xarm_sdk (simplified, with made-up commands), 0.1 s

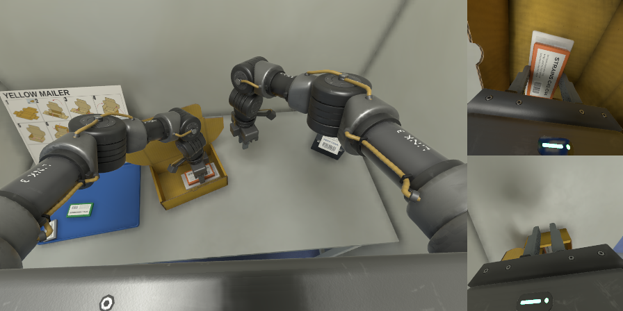R 584 -53 155, 0 0 -100, -93 -37 0, 20. L 530 118 32, -1 0 -100, 93 38 -1, 56. Base. Camera 119 -2 828, 52 -2 -85, -3 -100 0
right.set_servo_cartesian([584.5, -53.1, 155.4, 179.9, -0.2, -68.1])
right.set_gripper_position(153)
left.set_servo_cartesian([530.1, 118.1, 32.5, -179.6, -0.2, 112.1])
left.set_gripper_position(435)
base.move(0.0, 0.0, 0.0)

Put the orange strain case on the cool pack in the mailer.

right.set_servo_cartesian([584.4, -53.3, 155.3, 179.9, -0.2, -68.1])
left.set_servo_cartesian([530.0, 118.7, 29.6, -179.9, -0.1, 112.6])
left.set_gripper_position(513)
base.move(-0.1, 0.0, 0.0)
